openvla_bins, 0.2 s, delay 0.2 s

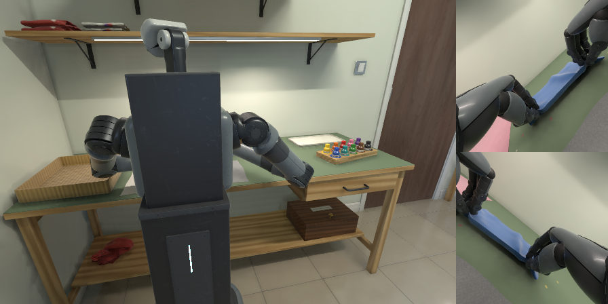R 0 2 1293, -8 74 66, -24 -66 71, 0, tips 17 44 124, 25 58 124, 6 53 126, -13 49 121. L -174 9 1269, 6 72 69, -8 69 -72, 0, tips 16 -38 124, 24 -51 125, 6 -49 125, -13 -47 121. Base. Camera 489, -2 -93 -36

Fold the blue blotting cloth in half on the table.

128 128 128 128 128 128 0 128 128 128 128 128 128 128 128 128 128 128 128 128 128 128 128 128 128 0 128 128 128 128 128 128 128 128 128 128 128 128 128 128 128
